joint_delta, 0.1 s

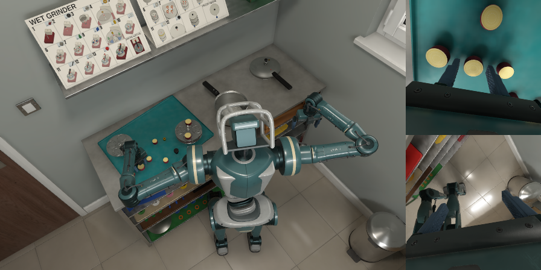R joints 35 104 -16 132 -68 96 -143, 275 -367 194, 0 0 -100, 0 -100 0, 110. L joints 91 117 -101 114 85 -81 40, 220 546 28, -1 0 -100, 67 -74 0, 54. Torso joints 358. Base. Camera -614 140 1498, 57 2 -82, -7 -100 -7

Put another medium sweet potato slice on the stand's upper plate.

L498498494498498508500500 B500500500
